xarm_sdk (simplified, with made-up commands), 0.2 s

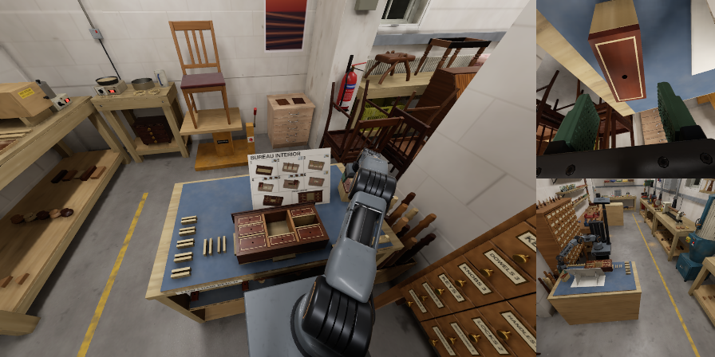R 590 -404 906, 28 -8 -96, 27 96 0, 65. Base. Head -11 44. Camera 21 150 1562, 70 -14 -70, -19 -98 0
arm.set_servo_cartesian([589.9, -404.3, 906.3, 179.8, 16.9, 164.0])
arm.set_gripper_position(584)
base.move(0.0, 0.0, 0.0)
head.move(-11.1, 44.5)

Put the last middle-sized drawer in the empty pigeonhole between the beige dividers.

arm.set_servo_cartesian([590.1, -403.4, 906.2, 179.9, 17.0, 163.9])
head.move(-11.2, 44.5)
